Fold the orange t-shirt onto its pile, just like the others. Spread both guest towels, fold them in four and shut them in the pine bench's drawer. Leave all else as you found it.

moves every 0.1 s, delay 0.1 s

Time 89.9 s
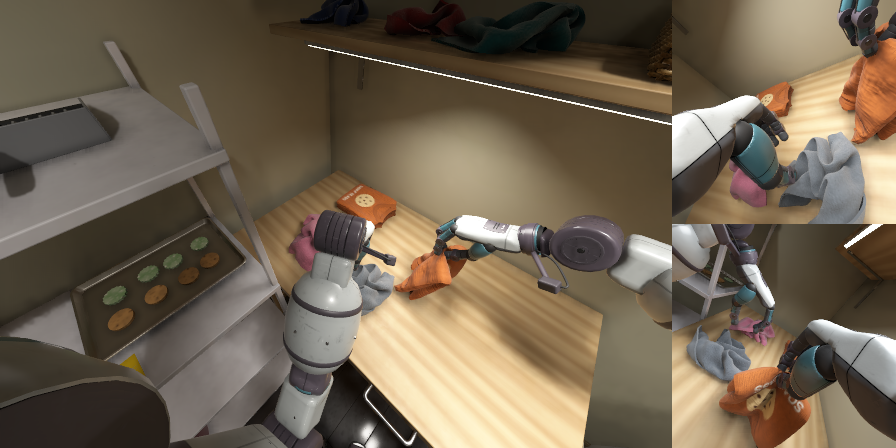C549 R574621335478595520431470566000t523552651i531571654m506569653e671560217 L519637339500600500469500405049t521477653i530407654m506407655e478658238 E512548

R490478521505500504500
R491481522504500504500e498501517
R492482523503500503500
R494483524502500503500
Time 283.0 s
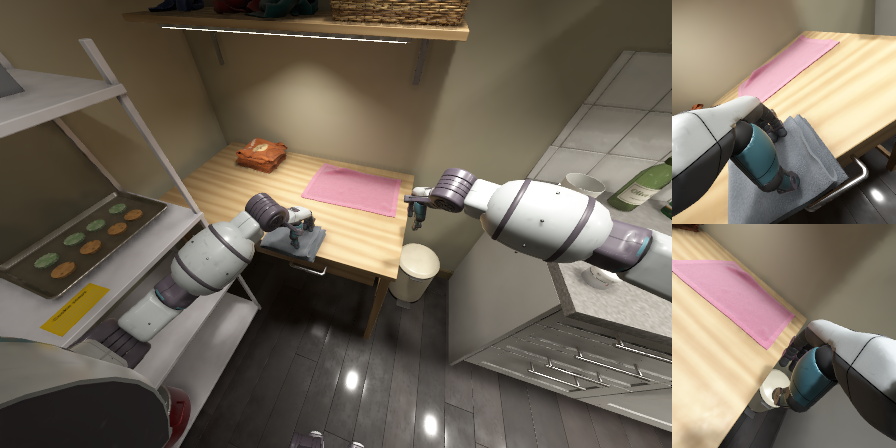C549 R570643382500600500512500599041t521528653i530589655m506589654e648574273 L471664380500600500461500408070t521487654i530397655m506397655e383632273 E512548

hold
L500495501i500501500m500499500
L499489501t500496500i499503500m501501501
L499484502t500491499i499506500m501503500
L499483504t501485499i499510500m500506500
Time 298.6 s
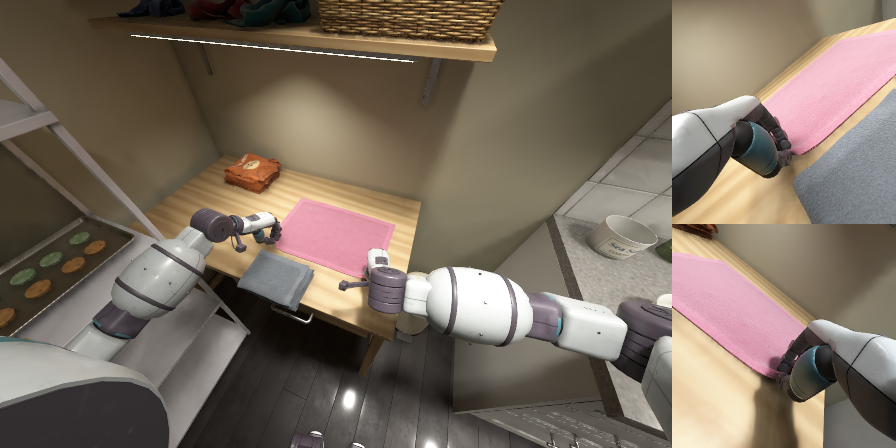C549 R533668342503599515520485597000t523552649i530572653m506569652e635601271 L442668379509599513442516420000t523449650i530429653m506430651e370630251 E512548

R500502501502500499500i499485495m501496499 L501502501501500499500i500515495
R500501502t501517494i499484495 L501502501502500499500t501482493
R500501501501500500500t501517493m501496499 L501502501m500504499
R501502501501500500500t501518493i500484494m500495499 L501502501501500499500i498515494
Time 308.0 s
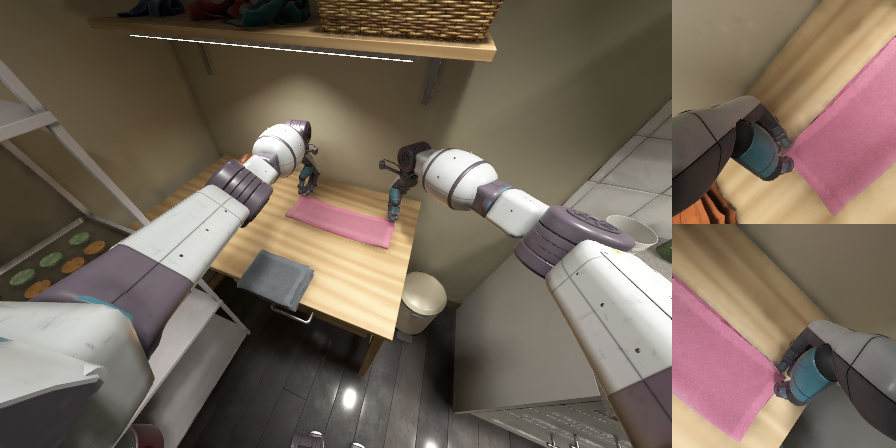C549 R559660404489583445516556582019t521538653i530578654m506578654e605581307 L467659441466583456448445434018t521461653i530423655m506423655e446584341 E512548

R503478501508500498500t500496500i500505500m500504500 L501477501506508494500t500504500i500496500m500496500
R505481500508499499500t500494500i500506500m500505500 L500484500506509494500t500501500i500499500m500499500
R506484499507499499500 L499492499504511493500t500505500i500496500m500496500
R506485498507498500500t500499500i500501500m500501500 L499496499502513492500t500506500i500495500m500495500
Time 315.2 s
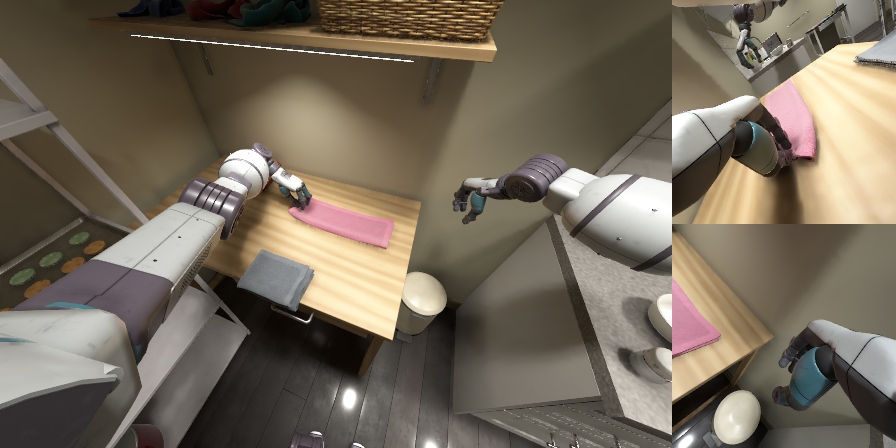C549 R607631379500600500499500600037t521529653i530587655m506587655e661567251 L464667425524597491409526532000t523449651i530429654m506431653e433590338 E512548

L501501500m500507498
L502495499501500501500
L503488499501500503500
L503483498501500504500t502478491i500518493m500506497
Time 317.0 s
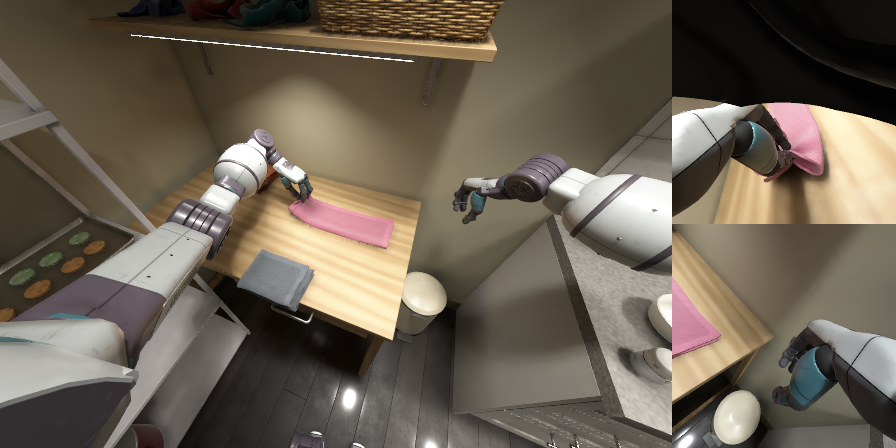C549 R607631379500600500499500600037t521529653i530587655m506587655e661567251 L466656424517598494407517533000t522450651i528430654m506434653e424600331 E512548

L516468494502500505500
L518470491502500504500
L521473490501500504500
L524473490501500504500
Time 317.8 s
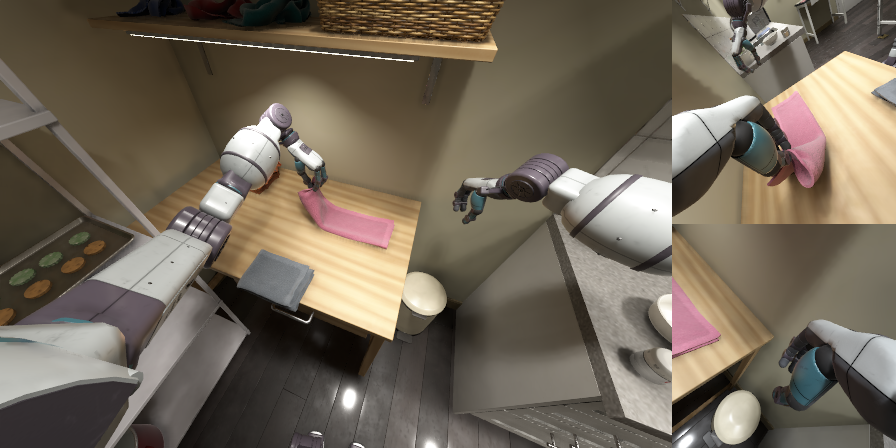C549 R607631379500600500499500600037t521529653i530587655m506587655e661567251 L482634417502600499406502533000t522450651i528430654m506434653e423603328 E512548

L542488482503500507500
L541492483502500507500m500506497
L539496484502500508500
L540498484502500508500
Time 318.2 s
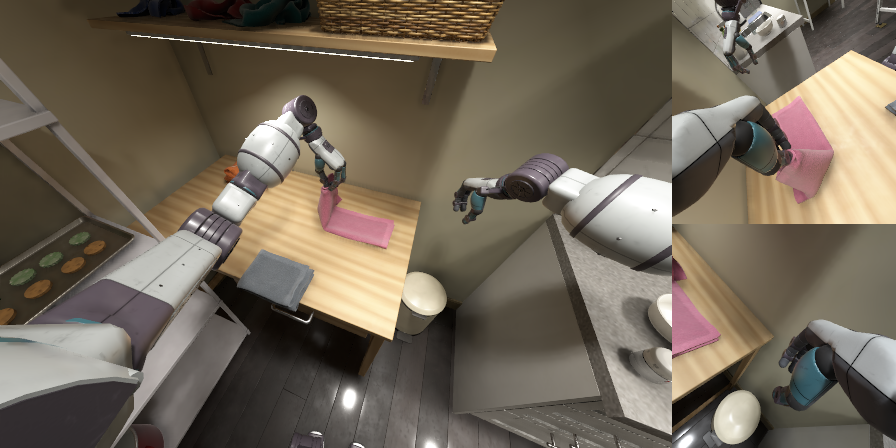C549 R607631379500600500500500600037t521529653i530587655m506587655e661567251 L497628410491600504406490533000t522449652i528430654m506434653e429605329 E512548

L539502484503500508500
L539506484503501509500
L538511484504501509500
L538515484504501509500
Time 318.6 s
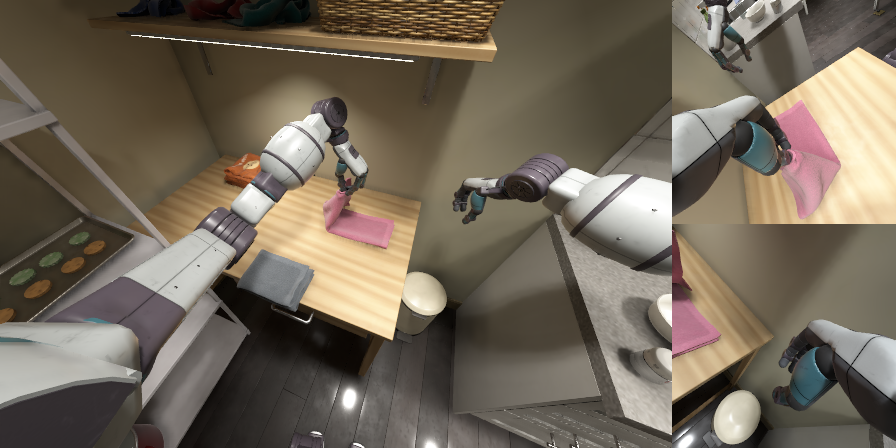C549 R607631379500600500500500600037t521529653i530587655m506587655e661567251 L513629404478597508408477533000t522450652i528430654m506434653e438605330 E512548

L536519484504501510500
L535521485503501510500
L533522486503501509500e518493504
L531523487504501508500e511486508
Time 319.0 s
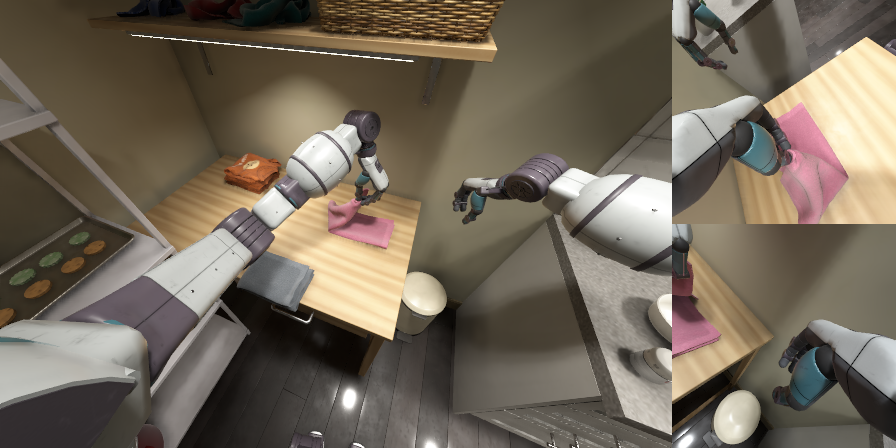C549 R607631379500600500499500600037t521529653i530587655m506587655e661567251 L527636398465593513413463532000t522450652i528430654m506435652e448606330 E512548

L529524488504501508500e509481511
L529527487503501508500e514483509
L527530488503500508500e521491505
L527531490504500508500
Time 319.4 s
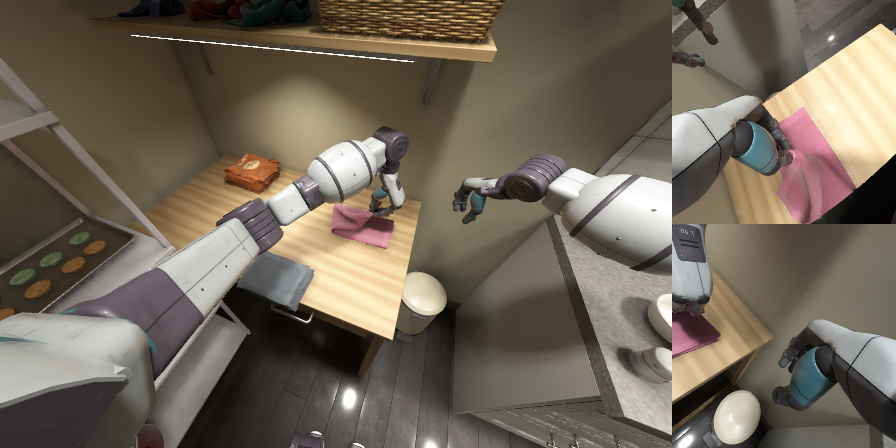C549 R607631380500600500499500600037t521529653i530587655m506587655e661567251 L538644394455588517418452532000t522450652i528430654m506435652e454600334 E512548

L526534489504501508500
L523533490503501507500t503476490
L514522494502501504500
hold
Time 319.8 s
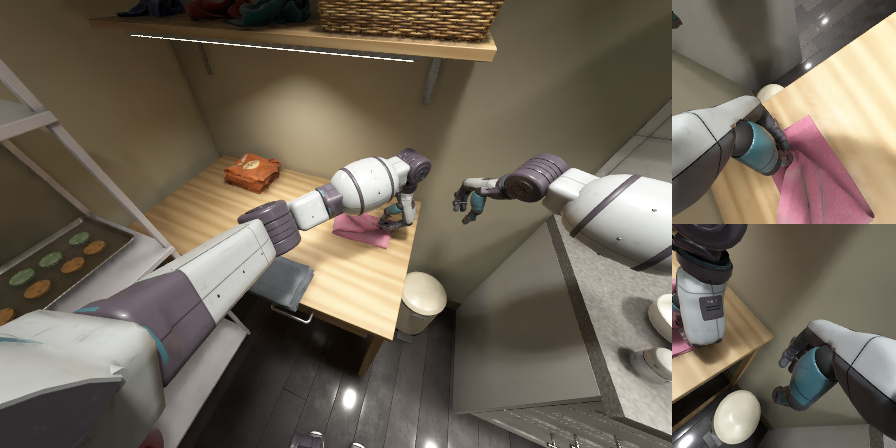C549 R607632379500600500500500600037t521529653i530587655m506587655e661567251 L548657389445580522425441529000t522450652i528430654m506435652e466601332 E512548

L500500500
hold
L500500499500500500500
hold
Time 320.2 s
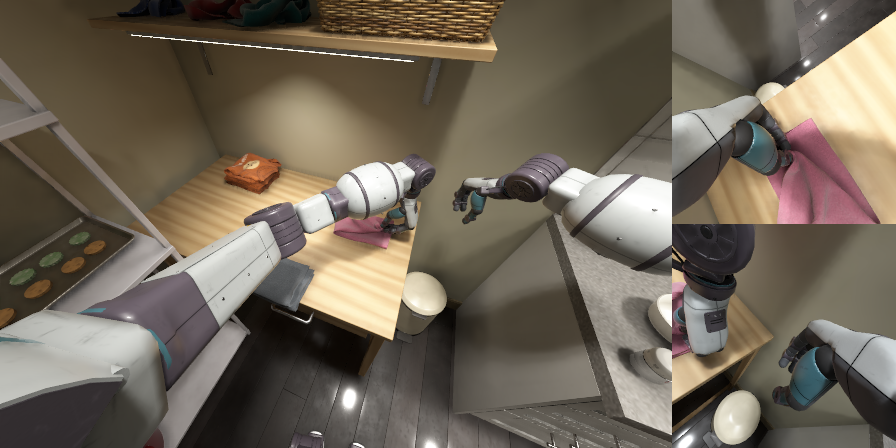C549 R607631379500600500499500600037t521529653i530587655m506587655e661567251 L550661389443579523427439529000t522450652i528430654m506435652e468601331 E512548

L501500500
hold
L497496501500500499500
L490484504499500496500
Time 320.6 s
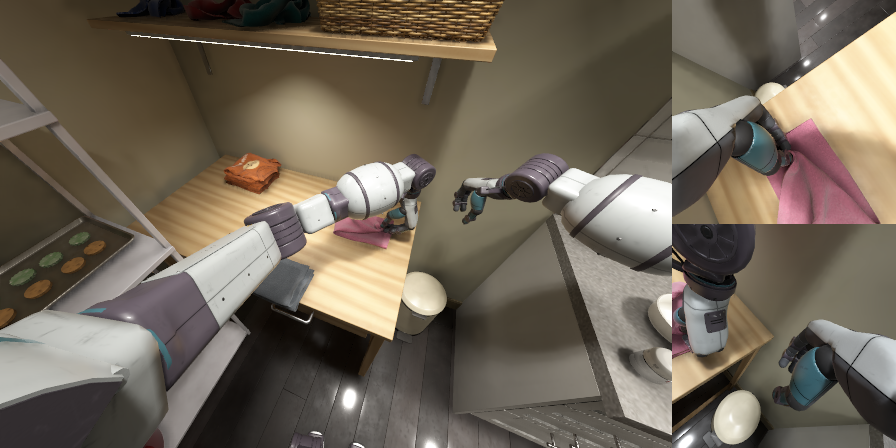C549 R607632379500600500499500600037t521529653i530587655m506587655e661567251 L550661388443579523427438529000t522450652i528430654m506435652e467601331 E512548

L483472508497499494500
L478466510497499493500
L477468509497499493500
L476470509497499493500
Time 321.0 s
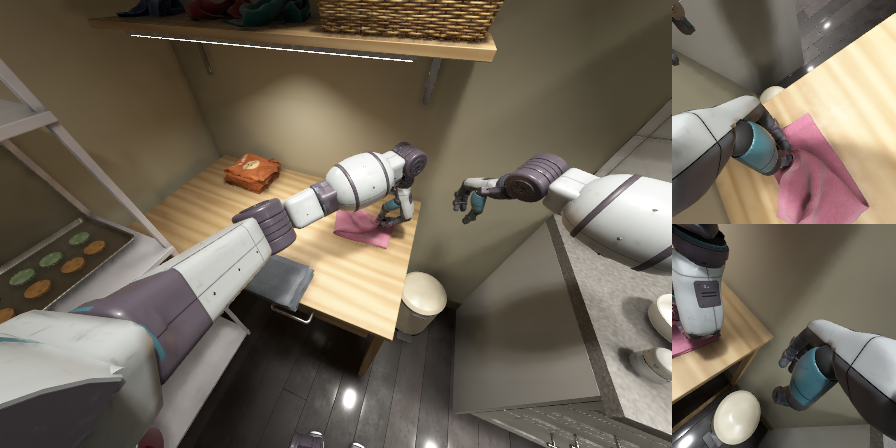C549 R607631379500600500499500600037t521529653i530587655m506587655e661567251 L545652391449583521422445530000t522450652i528430654m506435652e460600333 E512548

L477470510496499493500
L476471511496499493500
L475473511497499492500
L473474511497499492500
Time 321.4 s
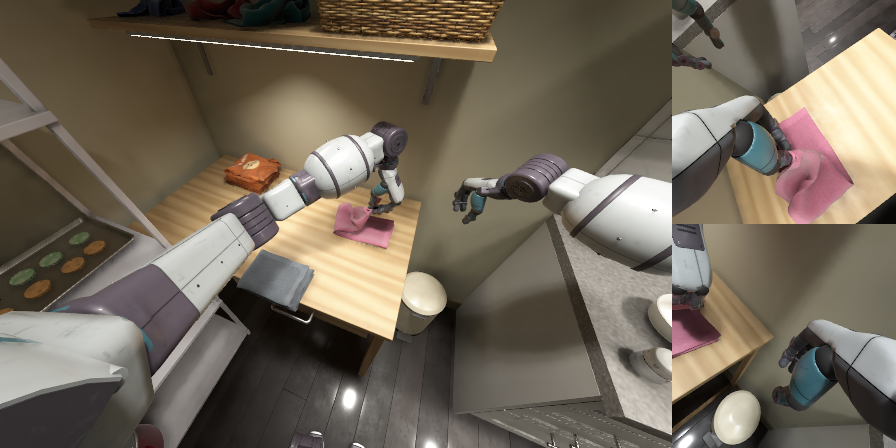C549 R607631379500600500499500600037t521529653i530587655m506587655e661567251 L536640394457589516417454532000t522450652i528430654m506435652e449598335 E512548

L473475511497498491500
L472475512496498491500
L471477512496498491500e474494500
L471477513496498491500
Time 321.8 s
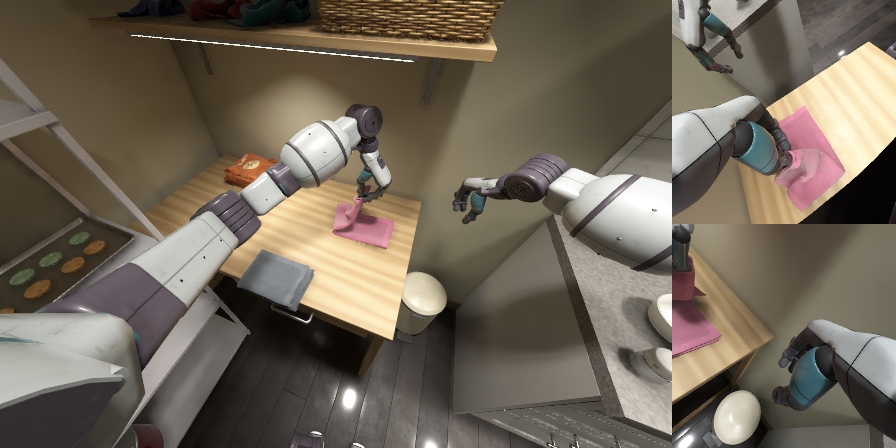C549 R607631379500600500499500600037t521529653i530587655m506587655e661567251 L525630399469594512411467531000t522449652i528430654m506435652e438597335 E512548

L470478513497498491500
L469479513497498491500
L468480513497498491500
L467480514496498491500
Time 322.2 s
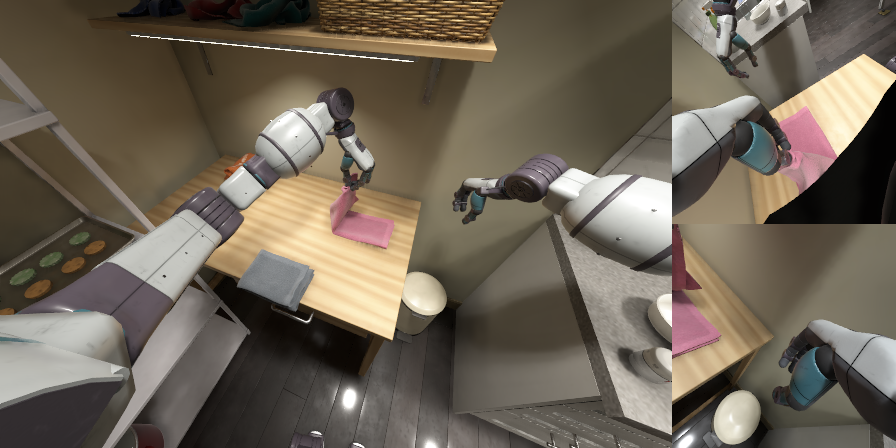C549 R607632379500600500499500600037t521529653i530587655m506587655e661567251 L514621404481598507407480530000t521449652i528430654m506434652e429595334 E512548

L471484512497498492500
L482491508
L495497502
L501499500500500500500
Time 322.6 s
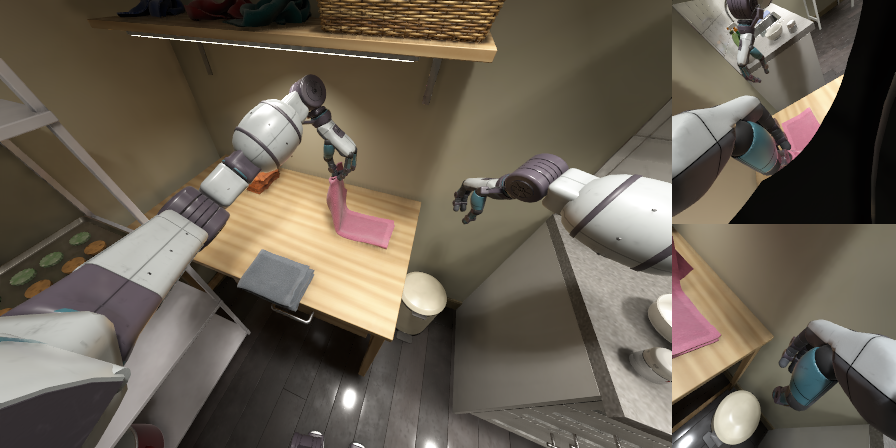C549 R607631379500600500499500600037t521529653i530587655m506587655e661567251 L503615408491600503405491529000t521449652i528430654m506434652e422594333 E512548

hold
L500500500
hold
hold
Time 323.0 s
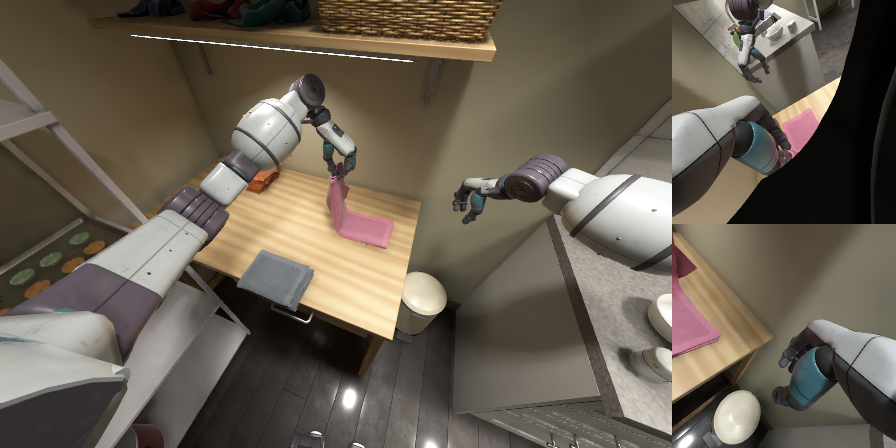C549 R607632379500600500499500600037t521529653i530587655m506587655e661567251 L503614408492600503405491528000t521449652i528430654m506434652e422594334 E512548

hold
hold
hold
hold
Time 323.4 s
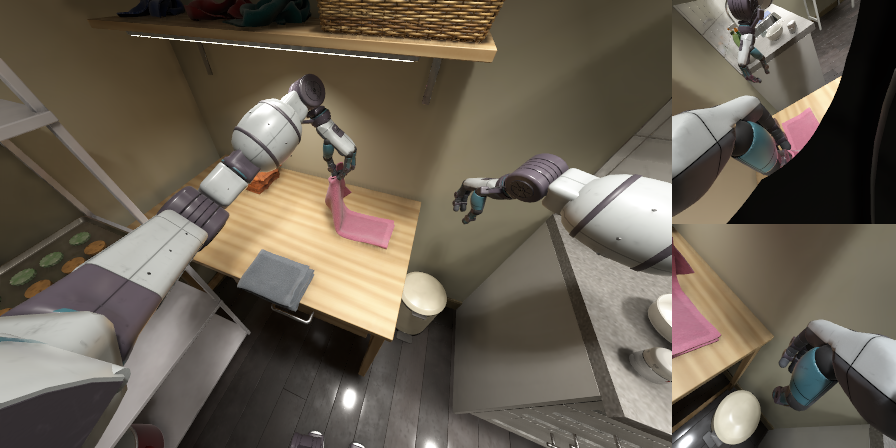C549 R607632379500600500500500600037t521529653i530587655m506587655e661567251 L503614408492600503405491528000t521449652i528430654m506434652e422594334 E512548

hold
hold
hold
hold
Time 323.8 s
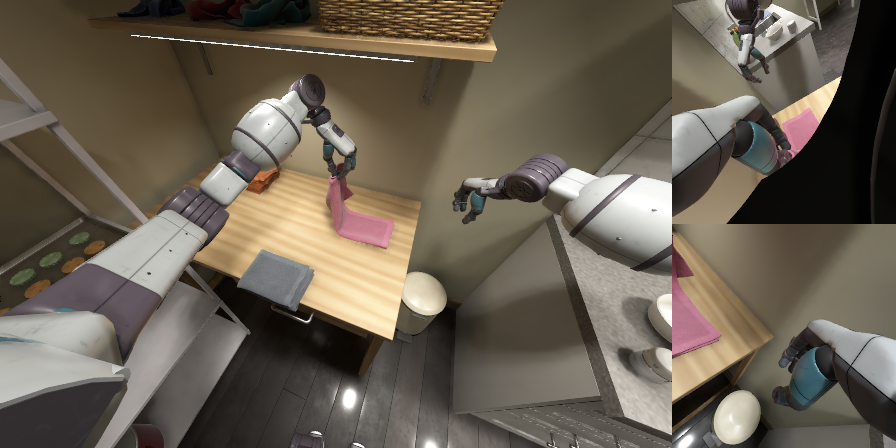C549 R607632379500600500499500600037t521529653i530587655m506587655e661567251 L503614408492600503405491528000t521449652i528430654m506434652e422594334 E512548

hold
hold
hold
hold
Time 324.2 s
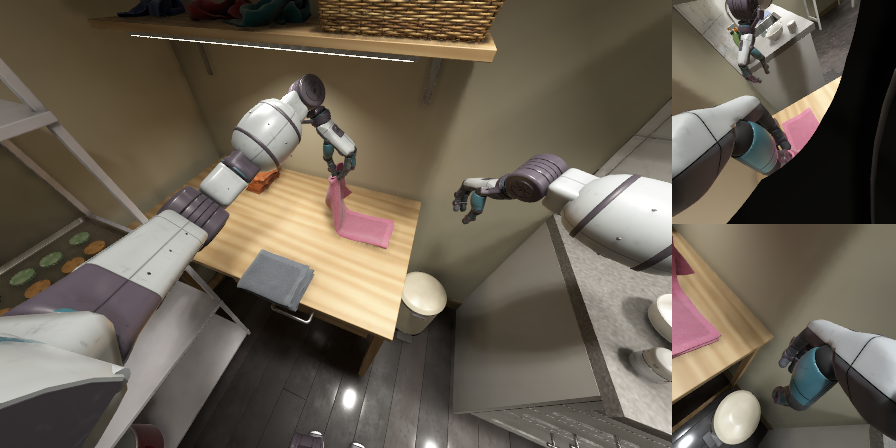C549 R607632379500600500499500600037t521529653i530587655m506587655e661567251 L503614408492600503405491528000t521449652i528430654m506434652e422594334 E512548

hold
hold
hold
hold
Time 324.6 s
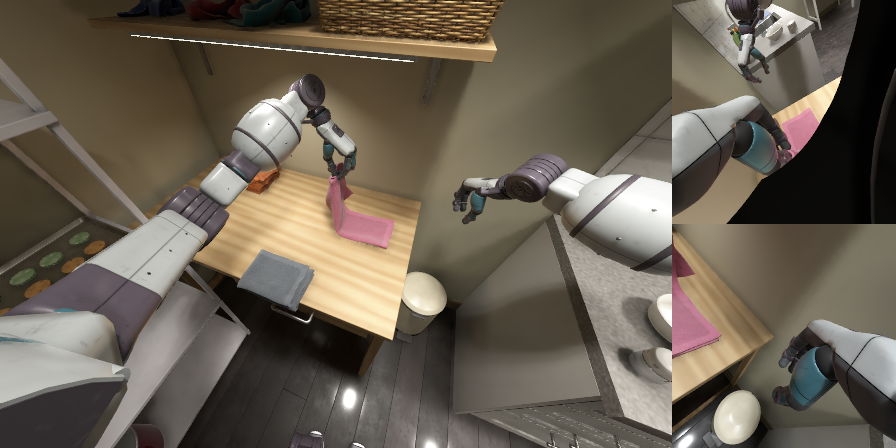C549 R607632379500600500499500600037t521529653i530587655m506587655e661567251 L503614408492600503405491528000t521449652i528430654m506434652e422594334 E512548

hold
hold
L512507495500501503500
L523515490501501505500
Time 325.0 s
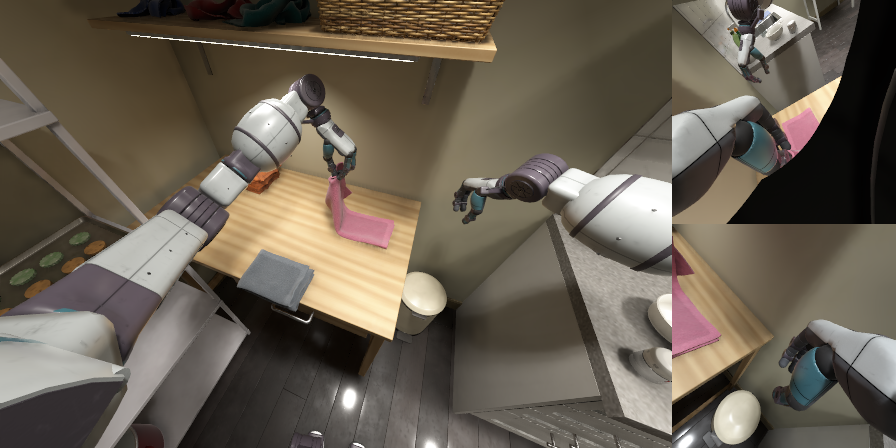C549 R607632379500600500499500600037t521529653i530587655m506587655e661567251 L503614408492600503405491528000t521449652i528430654m506434652e422594334 E512548

L532520487502502507500
L531521487503501507500
L530521487503502507500
L529523487502502507500
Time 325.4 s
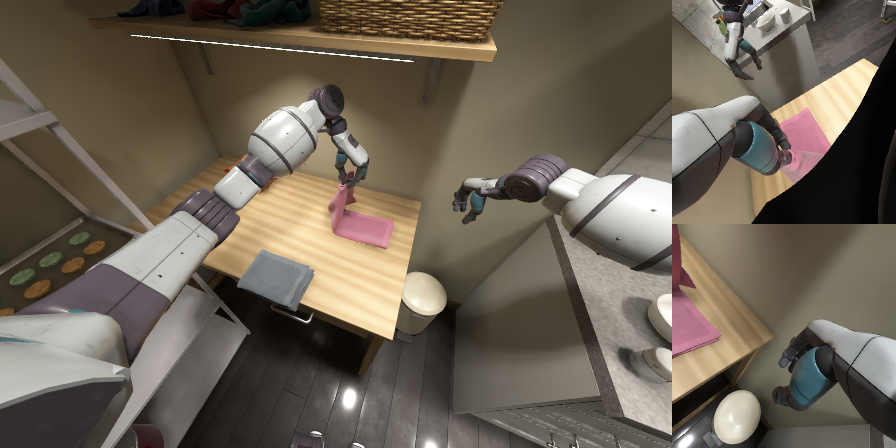C549 R607632379500600500500500600037t521529653i530587655m506587655e661567251 L513621404483598505406482530000t521449652i528430654m506434652e428596334 E512548

L530523487503502508500
L532524486503501508500
L532526485503501508500
L531527486503502508500
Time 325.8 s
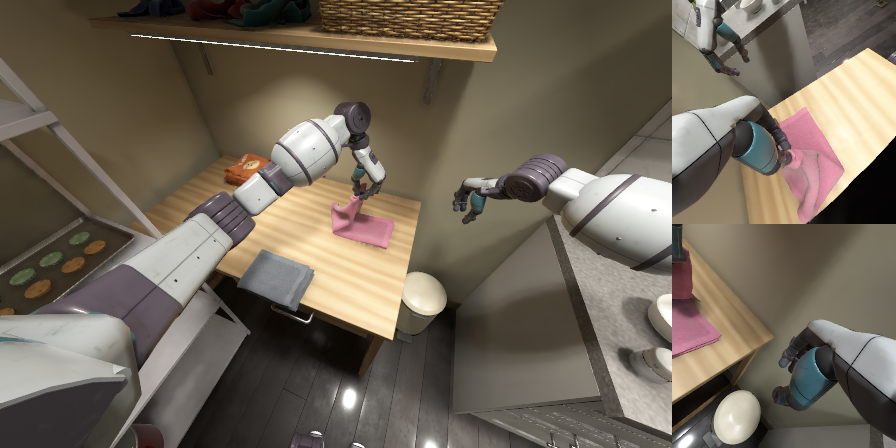C549 R607631379500600500499500600037t521529653i530587655m506587655e661567251 L525631399473596510410471531000t522449652i528430654m506435652e437598334 E512548

L529527487503502508500
L527526488503502508500
L525525488504501508500
L524525489504501508500
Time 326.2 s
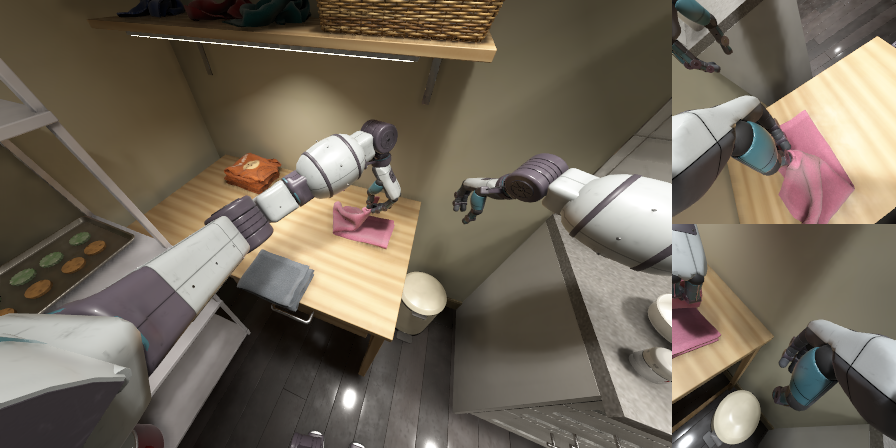C549 R607632379500600500500500600037t521529653i530587655m506587655e661567251 L535640394463592513414461532000t522449652i528430654m506435652e448600334 E512548

L522525490503501507500
L521524491503501507500e523501498
L519524492503501507500e522500498
L518524492503501507500i501519493
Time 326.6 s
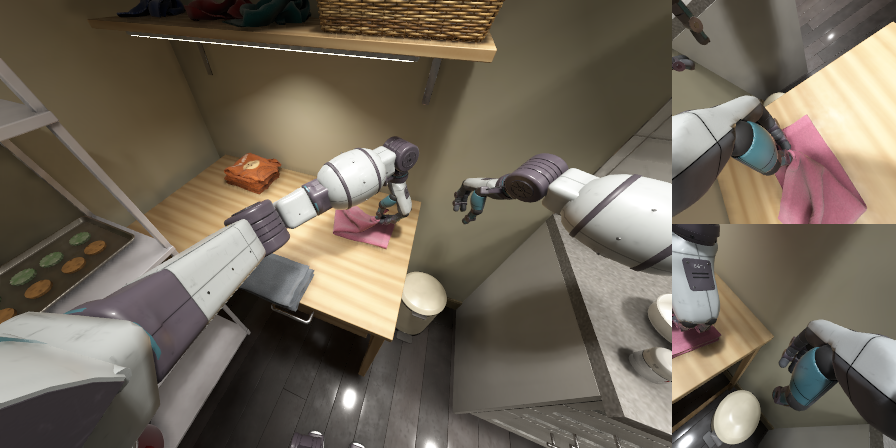C549 R607632379500600500500500600037t521529653i530587655m506587655e661567251 L545651390452586518420449531000t522449652i528430654m506435652e458601333 E512548

L517524492503501507500
L515522493503500507500
L509513496502500504500i499519492
Lm501506498
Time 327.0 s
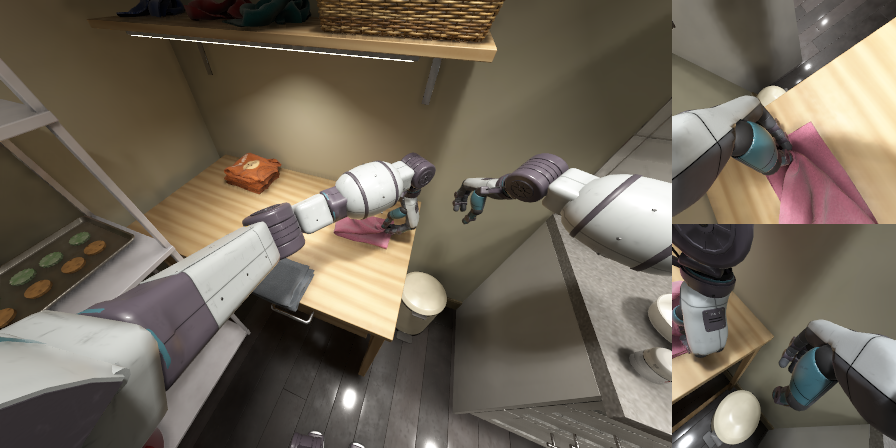C549 R607631379500600500500500600037t521529653i530587655m506587655e661567251 L551661387444580522426439529000t522449652i530431655m506435652e468601331 E512548

L499500501
hold
Lt502476490
hold
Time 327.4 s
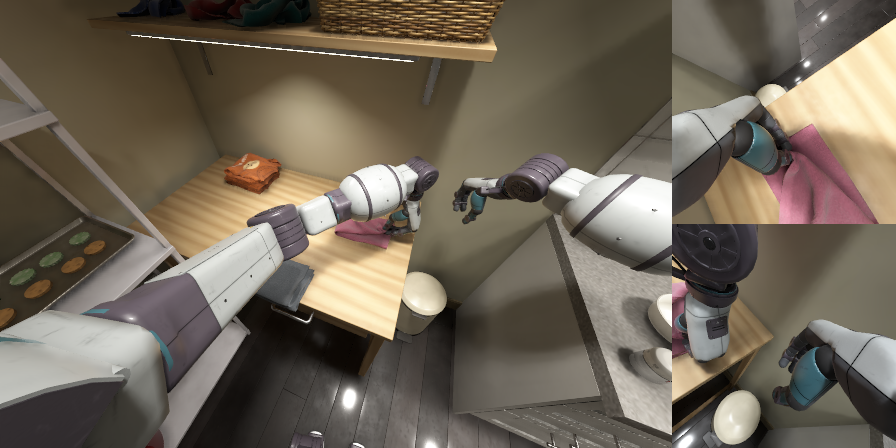C549 R607631379500600500499500600037t521529653i530587655m506587655e661567251 L552662387443579522427439529000t522449652i530431655m507436652e469602331 E512548

hold
hold
L501500499501500501500t502479491i499517493m500504498
Lt501490497i500509497m499500500
